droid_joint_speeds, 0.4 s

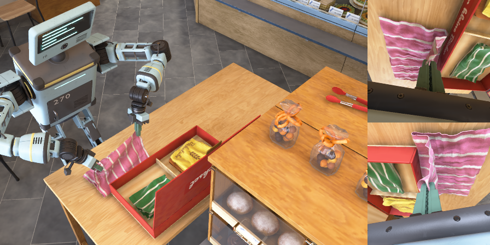R joints 124 42 -111 99 -72 49 128, 539 -129 151, 13 46 -88, -96 -15 -22, 2. L joints 124 40 -103 107 95 -65 -24, 505 122 176, 13 -27 -95, 99 2 13, 2. Torso joints 435. Base. Camera 1583 -533 1433, -54 48 -69, 68 73 -2

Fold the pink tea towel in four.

[0.02, 0.12, -0.19, 0.36, -0.43, -0.28, 0.35, 1.00, -0.05, 0.09, -0.13, 0.40, -0.42, 0.15, 0.41, 1.00, -0.001, 0.000, 0.000, 0.000]
